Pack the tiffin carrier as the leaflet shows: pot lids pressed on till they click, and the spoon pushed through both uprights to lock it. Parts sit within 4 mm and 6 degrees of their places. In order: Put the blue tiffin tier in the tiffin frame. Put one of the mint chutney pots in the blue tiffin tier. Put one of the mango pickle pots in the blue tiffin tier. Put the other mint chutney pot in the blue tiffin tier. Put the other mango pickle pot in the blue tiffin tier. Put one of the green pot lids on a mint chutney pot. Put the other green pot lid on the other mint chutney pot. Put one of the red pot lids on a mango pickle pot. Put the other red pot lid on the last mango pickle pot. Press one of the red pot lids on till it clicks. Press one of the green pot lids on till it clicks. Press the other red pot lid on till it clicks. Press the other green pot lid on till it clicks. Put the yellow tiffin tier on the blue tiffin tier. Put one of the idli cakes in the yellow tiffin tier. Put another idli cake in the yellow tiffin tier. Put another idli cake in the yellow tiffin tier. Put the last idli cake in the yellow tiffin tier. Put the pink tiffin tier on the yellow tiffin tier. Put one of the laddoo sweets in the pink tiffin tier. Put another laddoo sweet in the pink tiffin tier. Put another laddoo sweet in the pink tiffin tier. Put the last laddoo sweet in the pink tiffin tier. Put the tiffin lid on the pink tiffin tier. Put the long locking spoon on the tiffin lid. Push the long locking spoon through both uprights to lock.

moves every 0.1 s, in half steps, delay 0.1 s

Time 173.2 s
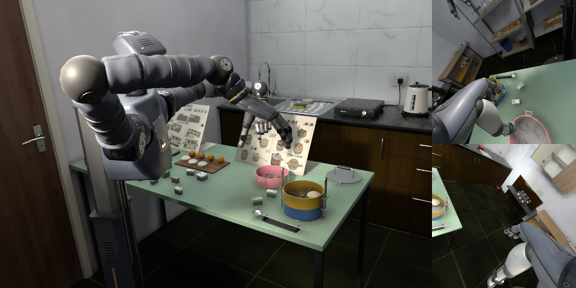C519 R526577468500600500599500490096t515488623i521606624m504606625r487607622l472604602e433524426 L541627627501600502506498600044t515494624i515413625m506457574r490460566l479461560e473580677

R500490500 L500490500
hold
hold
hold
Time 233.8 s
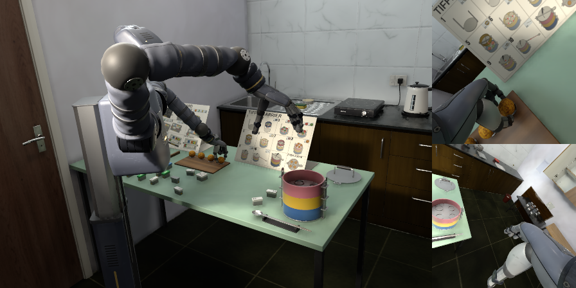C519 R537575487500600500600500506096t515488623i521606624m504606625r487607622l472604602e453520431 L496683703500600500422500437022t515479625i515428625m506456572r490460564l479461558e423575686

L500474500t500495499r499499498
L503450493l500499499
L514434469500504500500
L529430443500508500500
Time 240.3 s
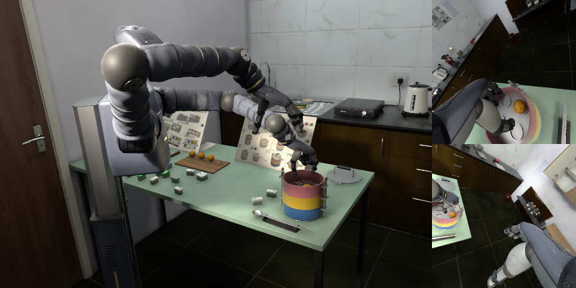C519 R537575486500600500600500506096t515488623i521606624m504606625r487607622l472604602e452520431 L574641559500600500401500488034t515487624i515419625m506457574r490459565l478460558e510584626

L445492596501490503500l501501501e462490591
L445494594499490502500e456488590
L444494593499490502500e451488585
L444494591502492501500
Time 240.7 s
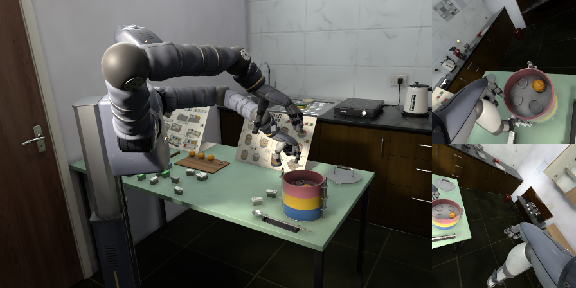C519 R537575487500600500600500506096t515488623i521606624m504606625r487607622l472604602e453520431 L562639579500600500402500480035t515488624i515419625m506457574r490460566l479460559e502582645

L446492592502492501500
L445494594499490502500
L445496594499490502500
L445498594500490500500e423486566
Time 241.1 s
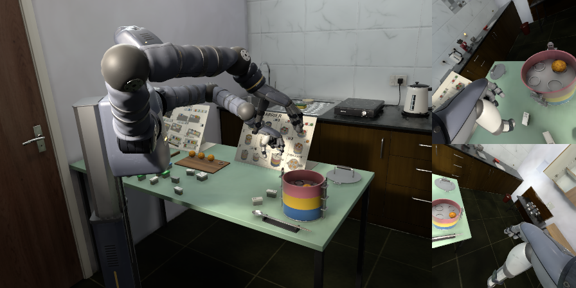C519 R537575487500600500600500506096t515488623i521606624m504606625r487607622l472604602e452520431 L550638599500600500404500474035t515488624i515419625m506457574r490460566l479461559e489581662

L444500591502490501500
L444502591502490501500
L444508591499490502500
L446512592499492502500
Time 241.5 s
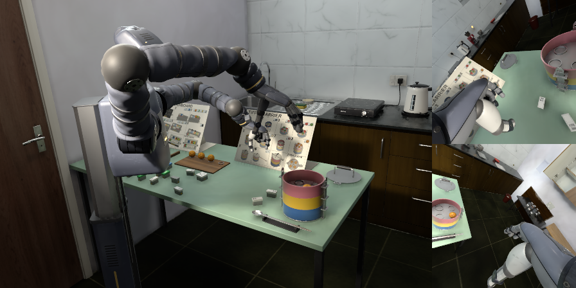C519 R537575486500600500600500506096t515488623i521606624m504606625r487607622l472604602e452520431 L538638619500600500406500467035t515488624i515419625m506457574r490460566l479461559e471579676

L446514592500492500500
L444516591500490500500
L445518589500490500500
L448522588502490501500
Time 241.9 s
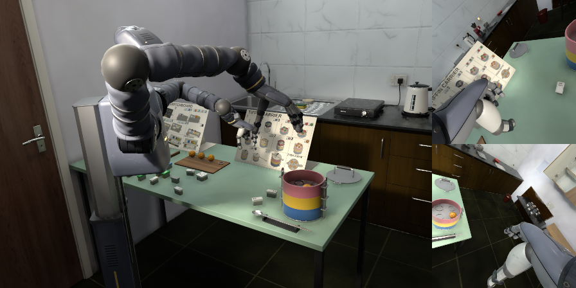C519 R537575487500600500600500506096t515488623i521606624m504606625r487607622l472604602e452520431 L525642642500600500409500459035t515488624i515419625m506457574r490460566l479461559e443578685

L448526588502490501500
L447530590500492500500
L447532590500492500500
L448534588500490500500
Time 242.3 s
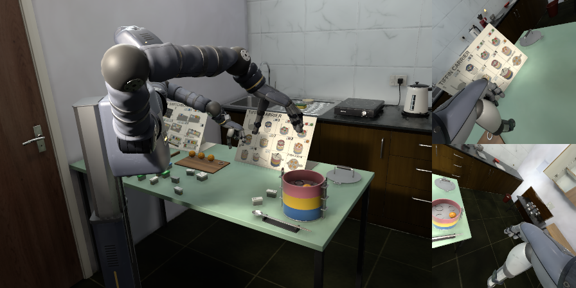C519 R537575487500600500600500506096t515488623i521606624m504606625r487607622l472604602e452520431 L515647658500600500411500454035t515488624i515419625m506457574r490460566l479461559e428576686

L450536585500490500500
L450538585500490500500
L450540585500492500500
L449542586500492500500e462490491
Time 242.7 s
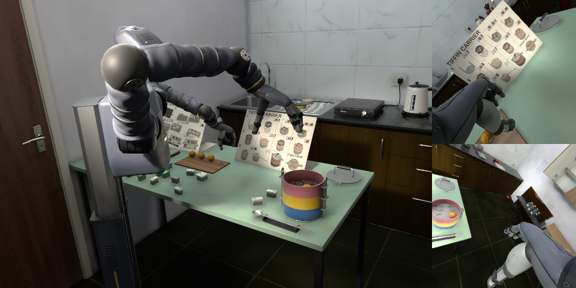C519 R537575487500600500600500506096t515488623i521606624m504606625r487607622l472604602e452520431 L504655677500600500415500448035t515488624i515419625m506457574r490460566l479461559e414572685

L449540586500490500500e467498491
L450540585500490500500
L450540585502492501500
L450538583502492501500
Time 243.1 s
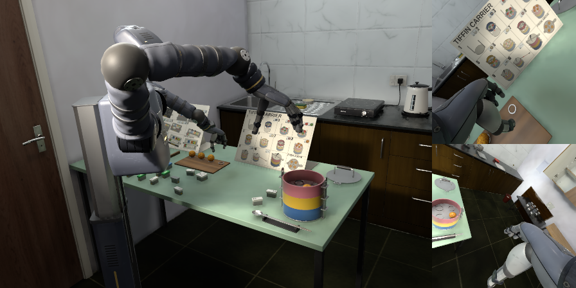C519 R537575487500600500600500506096t515488623i521606624m504606625r487607622l472604602e453520431 L493664695500600500418500443035t515488624i515419625m506457574r490460566l479461559e407570683

L451538581500490500500
L459532569500492500500
L470524550500494500500
L482514529
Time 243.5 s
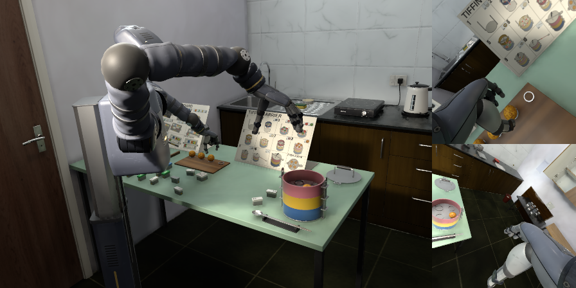C519 R537575487500600500600500506096t515488623i521606624m504606625r487607622l472604602e453520431 L484672711500600500421500438035t515488624i515419625m506457574r490460566l479461559e407569683

L494506513
hold
hold
hold
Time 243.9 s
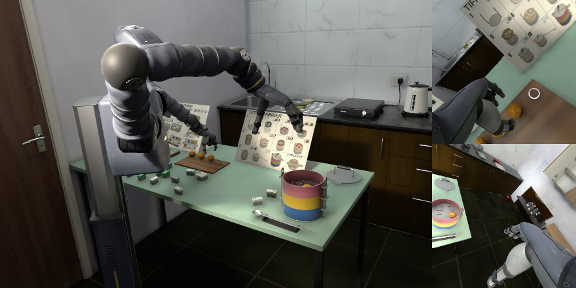C519 R537575487500600500600500506096t515488623i521606624m504606625r487607622l472604602e453520431 L482673714500600500422500437035t515488624i515419625m506457574r490460566l479461559e408569683

hold
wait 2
L500520500
L498540499t500496500i500504500
L500548500t500495500i500505500
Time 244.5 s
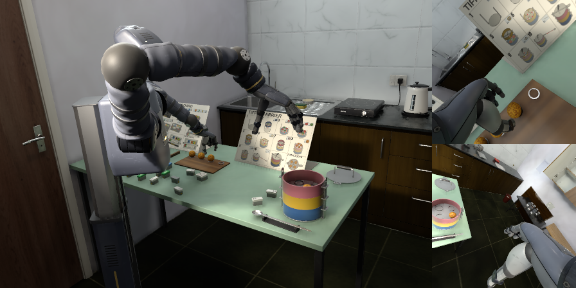C519 R537575487500600500600500506096t515488623i521606624m504606625r487607622l472604602e453520431 L482674714500600500422500437035t515488624i515419625m506457574r490460566l479461559e408570683

L500542500t500495500i500505500
L500524500t500496500i500505500
Lt500496500i500505500
Lt500496500i500505500
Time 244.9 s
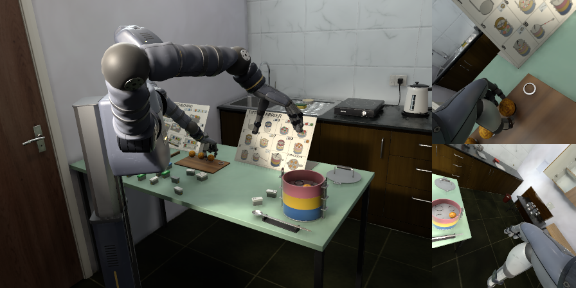C519 R537575487500600500600500506096t515488623i521606624m504606625r487607622l472604602e453520431 L482683714500600500422500437027t515482624i515425625m506457574r490460566l479461559e412575684

Lt500496500i500505500
Lt500499500i500501500
Lt500497499i500504499m500500499r500500499
Lt500496499m500500497r500500497l500500498
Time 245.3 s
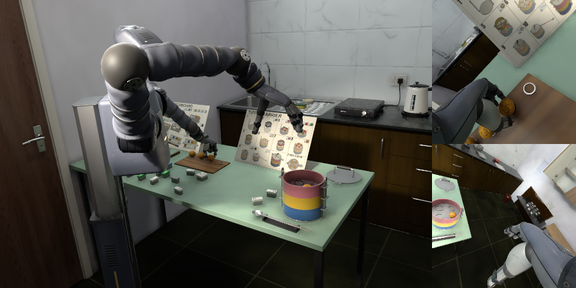C519 R537575487500600500600500506096t515488623i521606624m504606625r487607622l472604602e453520431 L482683714500600500422500437023t515480625i515428626m506457574r490460566l479461559e412575684

Lt500495499i500505499
Lm500500497r500500497l500500497
Lm500500497r500499498
L500496500r500499498
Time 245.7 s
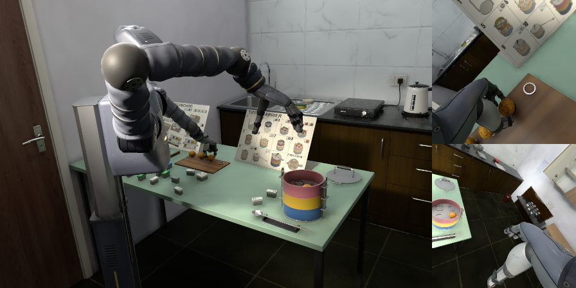C519 R537575487500600500600500506096t515488623i521606624m504606625r487607622l472604602e453520431 L482683714500600500422500437022t515479624i514429625m507456571r490460563l478460557e412575684

L500474500i501505500
L501448498
L507424485500506500500
L514410469500512500500
